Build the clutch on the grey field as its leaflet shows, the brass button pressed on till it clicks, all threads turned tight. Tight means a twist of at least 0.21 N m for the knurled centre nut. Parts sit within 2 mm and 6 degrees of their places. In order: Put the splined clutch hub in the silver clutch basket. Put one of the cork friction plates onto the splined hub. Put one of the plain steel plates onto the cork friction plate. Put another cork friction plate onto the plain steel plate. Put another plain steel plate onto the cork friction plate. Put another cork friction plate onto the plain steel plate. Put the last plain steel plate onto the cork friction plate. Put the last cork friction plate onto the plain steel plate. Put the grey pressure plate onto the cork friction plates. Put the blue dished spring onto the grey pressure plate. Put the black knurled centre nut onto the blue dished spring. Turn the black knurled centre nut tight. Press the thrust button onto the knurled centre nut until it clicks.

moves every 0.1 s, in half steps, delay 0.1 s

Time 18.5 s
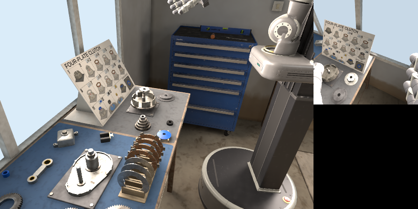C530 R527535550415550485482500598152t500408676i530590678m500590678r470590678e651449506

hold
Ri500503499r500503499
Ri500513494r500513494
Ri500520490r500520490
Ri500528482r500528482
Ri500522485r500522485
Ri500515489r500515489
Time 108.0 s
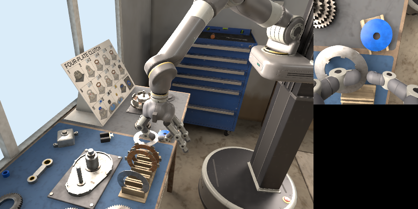C530 R508633411500600500597500476009t500479659i530611667m500512660r470611667e565509470

R549474581500528500500
R542484585500526500500t500504497i500501499r500501499
R536490589500524498500
R532494592502524498500i500501500
R526500594502524498500i500500501r500499501
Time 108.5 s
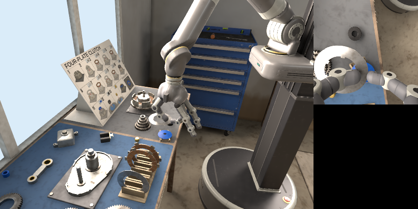C530 R521627436500600499586500450009t500480658i530612666m500512660r470614666e573487485

R522504592500522498500i500498502r500497502
R518506593500522500500i500497502m500496498
R514506595500524500500i500496502
R510508595502524498500i500496503r500496502
R505510599502522498500i500495503r500496503
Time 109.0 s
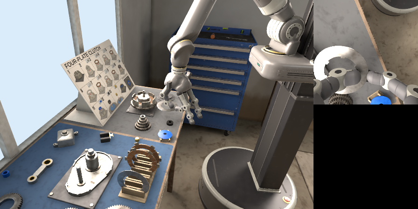C530 R526628462500600499573500431009t500480658i530610668m500512660r470611668e576481497

R501510596500522500500r500495503
R495510596500524500500e502496536
R489510596502526500500
R484508587502526500500
R481506579500524500500
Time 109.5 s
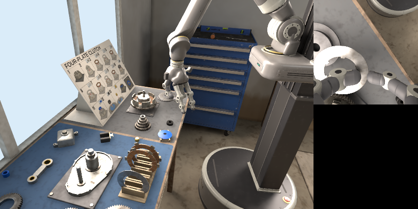C530 R525631489500600500554500416009t500480658i530605671m500512660r470605671e576480509

R482502561500518500500
R485500539502512500500
R493500518502506500500m500496499
R498500504i500499500
hold
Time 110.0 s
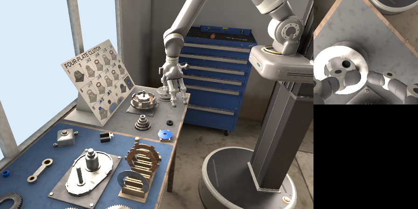C530 R521632501500600500543500410009t500480658i530605671m500512660r470605671e575481513

Rm500496498
hold
R502504500
R504512500500502500500
R504516498
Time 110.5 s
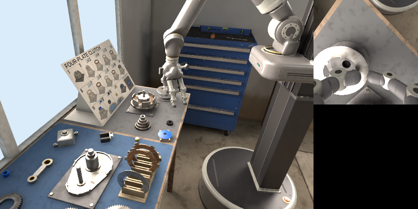C530 R521633501500600500543500410009t500480658i530604671m500512660r470605671e575482513

R502518498
R500516500
R500512500
R500508500
R500506500t500503498
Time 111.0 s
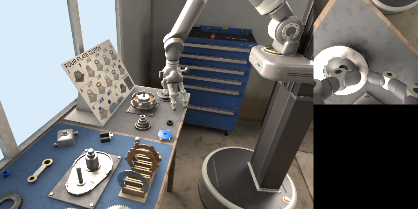C530 R522637500500600500543500410009t500480658i530604671m500512660r470605671e572484513

Rt500501499m500498499
Rt500499500m500501500
Rt500498500m500502500
Rt500497500m500504500
Rt500495500m500505500
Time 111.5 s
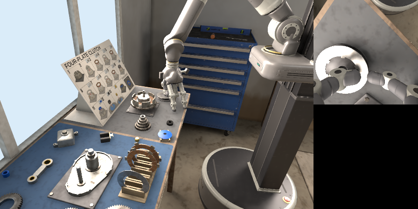C530 R522638500500600500543500410011t500479658i530604671m500513660r470605671e572484513

Rt500490501i500508496m500511500r500507495
Rt500491501i500514491m500509500r500513491
Rt500493500i500515490r500514490
Rt500499500i500512491r500511492
Rt500502500i500508494r500508494
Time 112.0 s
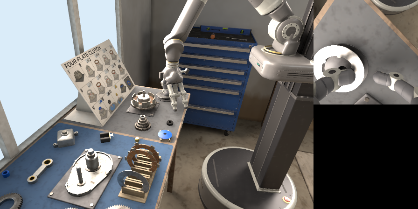C530 R522638500500600500543500410031t500469658i530618663m500524660r470617663e572484513

Rt500504500r500506496
Ri500502498
Rr500501499
Ri500501499
Rt500499500i500504497m500502500r500502498
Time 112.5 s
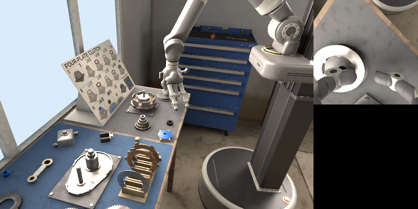C530 R522638500500600500543500410028t500473658i530622659m500524660r470623658e572484513

R500496502t500490500m500510500
R500490502t500487507i500502498m500519513
R500484500t500479516m500523517
R500482500t500475516m500527515
R500480502t500472511m500523506
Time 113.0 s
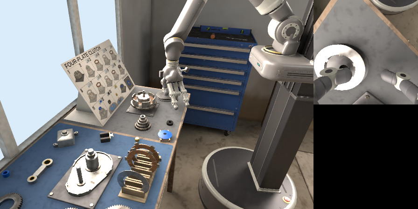C530 R522635500500600500543500410066t500457669i530625657m500546675r470622659e574483513

R500478502500498500500
R498480504500494500500
R495484508500490498500
R493490514500486498500
R493496518500484498500
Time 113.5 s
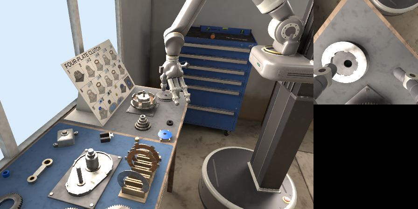C530 R521630501500600501547500412109t500433676i530625657m500565678r470623659e576480515

R493498516500482498500
R493498516500482498500
R491498519500482498500
R491498519500484496500
R491500517502482496500
